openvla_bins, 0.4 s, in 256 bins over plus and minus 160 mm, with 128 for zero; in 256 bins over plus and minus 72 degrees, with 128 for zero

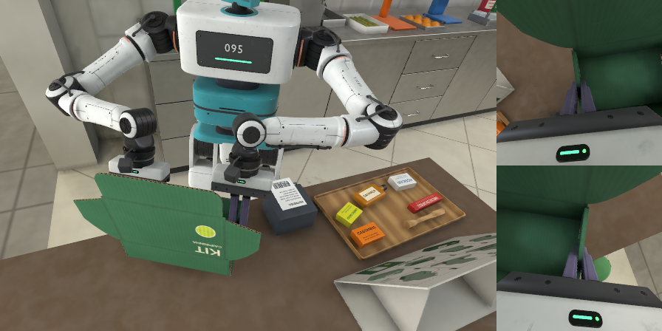R -270 142 746, -12 91 40, -98 -16 8, 9. L -28 162 703, -11 91 40, -98 -16 9, 9. Base. Camera 1502, 6 -74 -67

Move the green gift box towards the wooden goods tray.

177 156 142 128 126 125 0 180 151 146 128 125 126 0 128 128 128
